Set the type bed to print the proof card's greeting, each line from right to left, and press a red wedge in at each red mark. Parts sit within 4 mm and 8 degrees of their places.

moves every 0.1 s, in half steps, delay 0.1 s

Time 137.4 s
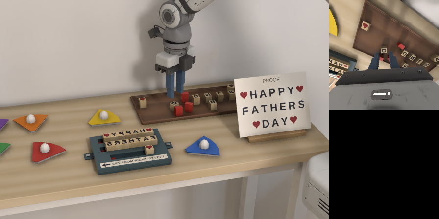C530 R507676569500600500569500573028e565560523

R504514498
R504528498
R501534497
R500534500
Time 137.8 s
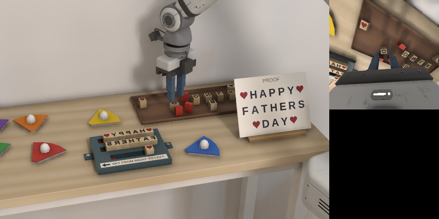C530 R508681569500600500569500573028e563563525

R500528500
R500516500
hold
hold
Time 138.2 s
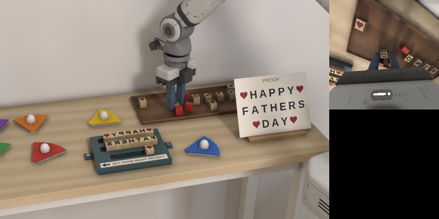C530 R508686569500600500569500572028e562565526

hold
R500500500500498500472
hold
hold
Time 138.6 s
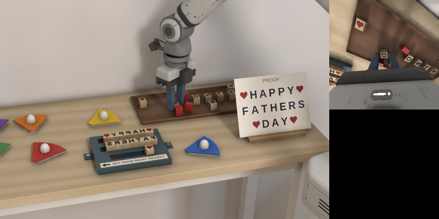C530 R508686569500600500568500573021e562565526

hold
hold
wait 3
R500484500
R500468500500502500500
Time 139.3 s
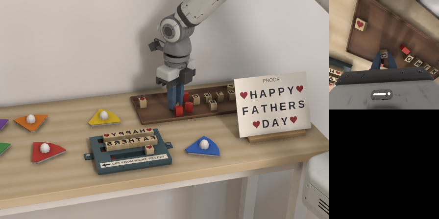C530 R508686569500600500568500573019e563564525

R501452497500504500500
R498444492500508500500
R491456473500526500500
R481476454500548500500
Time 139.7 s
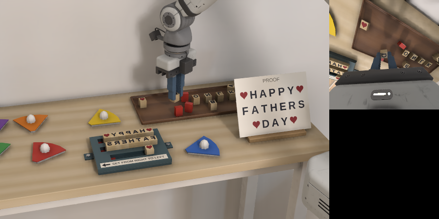C530 R507675568500600500572500569019e565558521

R473492431500570500500
R468498417499588503500
R465500410502596504500
R464500408505598504500
